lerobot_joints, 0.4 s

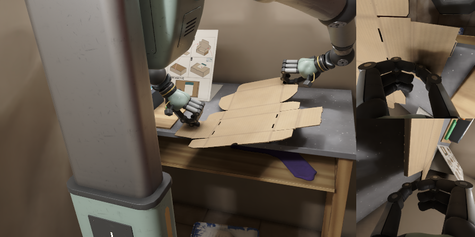R joints 64 35 -99 36 -29 59 8, 669 -250 90, 19 83 -53, -35 56 75, 0, tips 0 0 145, 23 11 109, 0 11 108, -23 11 109. L joints 60 39 -110 108 -24 -23 46, 391 15 12, 14 -51 -85, 5 86 -51, 0, tips 0 -8 141, 23 -11 108, 0 -12 108, -23 -11 108. Torso joints 841. Base. Camera -622 -413 594, 80 39 -45, 39 -91 -9
{"right_j1.pos": 64.5, "right_j2.pos": 35.3, "right_j3.pos": -99.0, "right_j4.pos": 36.4, "right_j5.pos": -28.8, "right_j6.pos": 59.2, "right_j7.pos": 8.0, "right_grip.pos": 0, "right_thumb_x.pos": 0.0, "right_thumb_y.pos": -0.3, "right_thumb_z.pos": 145.1, "right_index_x.pos": 23.0, "right_index_y.pos": 11.1, "right_index_z.pos": 108.5, "right_middle_x.pos": 0.0, "right_middle_y.pos": 11.2, "right_middle_z.pos": 108.3, "right_ring_x.pos": -23.0, "right_ring_y.pos": 11.1, "right_ring_z.pos": 108.5, "left_j1.pos": 59.8, "left_j2.pos": 38.8, "left_j3.pos": -109.5, "left_j4.pos": 108.4, "left_j5.pos": -23.8, "left_j6.pos": -23.0, "left_j7.pos": 46.5, "left_grip.pos": 0, "left_thumb_x.pos": 0.0, "left_thumb_y.pos": -7.8, "left_thumb_z.pos": 141.4, "left_index_x.pos": 23.0, "left_index_y.pos": -11.1, "left_index_z.pos": 108.3, "left_middle_x.pos": 0.0, "left_middle_y.pos": -11.6, "left_middle_z.pos": 108.1, "left_ring_x.pos": -23.0, "left_ring_y.pos": -11.1, "left_ring_z.pos": 108.3, "t1.pos": 840.6, "forward.pos": 0.0, "left.pos": 0.0, "turn_left.pos": 0.0}

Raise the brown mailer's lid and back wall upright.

{"right_j1.pos": 71.0, "right_j2.pos": 41.3, "right_j3.pos": -98.6, "right_j4.pos": 51.1, "right_j5.pos": -37.0, "right_j6.pos": 49.6, "right_j7.pos": 9.6, "right_grip.pos": 0, "right_thumb_x.pos": 0.0, "right_thumb_y.pos": 0.3, "right_thumb_z.pos": 144.7, "right_index_x.pos": 23.0, "right_index_y.pos": 10.9, "right_index_z.pos": 108.7, "right_middle_x.pos": 0.0, "right_middle_y.pos": 12.0, "right_middle_z.pos": 108.2, "right_ring_x.pos": -23.0, "right_ring_y.pos": 10.9, "right_ring_z.pos": 108.7, "left_j1.pos": 58.8, "left_j2.pos": 38.1, "left_j3.pos": -109.9, "left_j4.pos": 106.5, "left_j5.pos": -22.7, "left_j6.pos": -22.1, "left_j7.pos": 45.6, "left_grip.pos": 12, "left_thumb_x.pos": 0.0, "left_thumb_y.pos": 21.6, "left_thumb_z.pos": 150.6, "left_index_x.pos": 23.0, "left_index_y.pos": -11.5, "left_index_z.pos": 108.2, "left_middle_x.pos": 0.0, "left_middle_y.pos": -11.6, "left_middle_z.pos": 108.4, "left_ring_x.pos": -23.0, "left_ring_y.pos": -11.5, "left_ring_z.pos": 108.2, "t1.pos": 839.4, "forward.pos": 0.0, "left.pos": 0.1, "turn_left.pos": 0.0}
